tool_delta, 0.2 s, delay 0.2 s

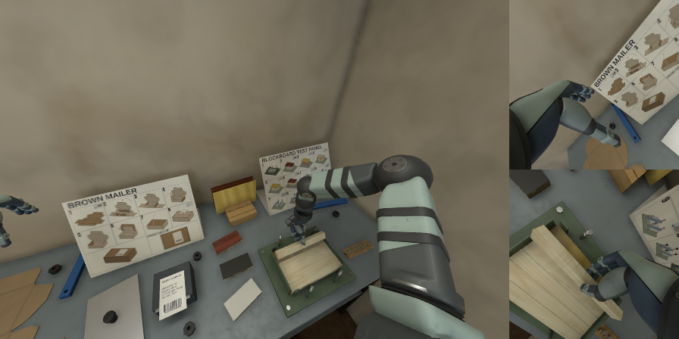R 182 625 359, 27 77 -58, -29 64 71, 13, tips 12 25 104, 20 50 105, 5 50 105, -8 36 47. L -573 359 248, 0 100 0, 38 0 -93, 81, tips 13 10 103, 18 -89 104, 3 -89 105, -11 -90 102. Base. Head -22 37. Camera 717, 0 60 80, 100 0 0

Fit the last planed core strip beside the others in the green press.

R500492509528500500487t502518494i499491497m500491496r500499501 L500500500500500500500 B500500500
